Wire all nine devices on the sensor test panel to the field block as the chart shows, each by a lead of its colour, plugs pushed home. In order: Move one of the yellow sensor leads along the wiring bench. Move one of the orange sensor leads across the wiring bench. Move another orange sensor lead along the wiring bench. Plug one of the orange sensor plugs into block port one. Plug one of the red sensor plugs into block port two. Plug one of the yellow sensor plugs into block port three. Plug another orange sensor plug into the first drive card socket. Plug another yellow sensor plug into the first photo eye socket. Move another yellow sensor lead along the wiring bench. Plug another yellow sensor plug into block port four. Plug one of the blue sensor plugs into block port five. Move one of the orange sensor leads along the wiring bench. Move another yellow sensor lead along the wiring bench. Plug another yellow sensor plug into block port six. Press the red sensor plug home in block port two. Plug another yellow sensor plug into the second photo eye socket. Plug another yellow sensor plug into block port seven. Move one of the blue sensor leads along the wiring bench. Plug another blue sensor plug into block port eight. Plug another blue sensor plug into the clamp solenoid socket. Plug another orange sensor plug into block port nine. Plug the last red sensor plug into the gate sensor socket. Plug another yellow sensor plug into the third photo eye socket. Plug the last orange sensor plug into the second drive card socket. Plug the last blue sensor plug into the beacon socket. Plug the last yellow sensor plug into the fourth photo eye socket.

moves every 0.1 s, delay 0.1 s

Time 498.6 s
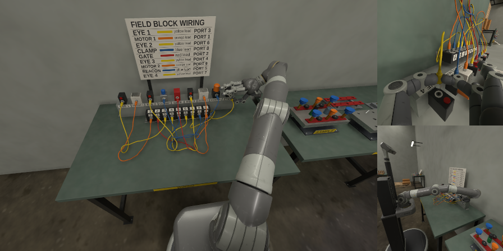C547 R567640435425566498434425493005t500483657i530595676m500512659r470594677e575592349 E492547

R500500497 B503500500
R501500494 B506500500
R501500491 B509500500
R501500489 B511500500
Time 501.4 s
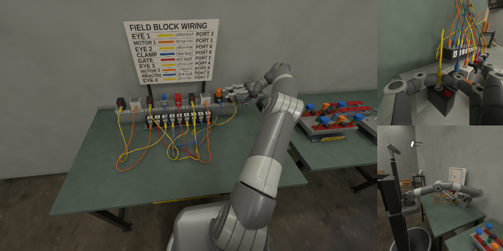C547 R569640428426566494434425493005t500483657i530595676m500512659r470596676e578585344 E492547

R497500509e501511505
hold
R497501506
hold
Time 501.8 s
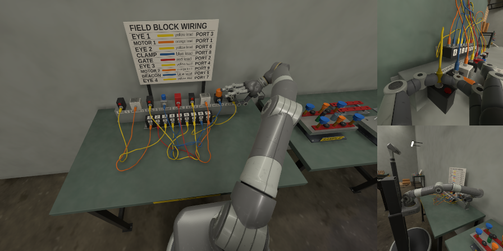C547 R569640430425566494434425492005t500483657i530595676m500512660r470597675e579587345 E492547

hold
R498501502
R498501500t500510494m500483490r500498501
R498501499t500503498m500494497r500499500
Rt500499500m500501500r500499500
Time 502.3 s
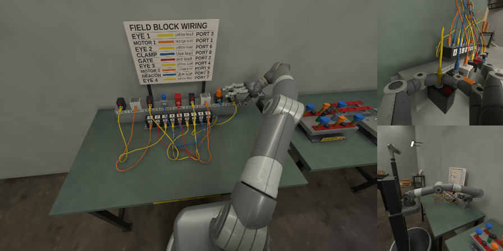C547 R569640429425566494434425492005t500483657i530595676m500512660r470598675e579585343 E492547

Rt500498500m500502500r500500501
Rt500497500m500504500r500500501
Rt500496500m500504500
Rt500491501i500514493m500510500r500506496
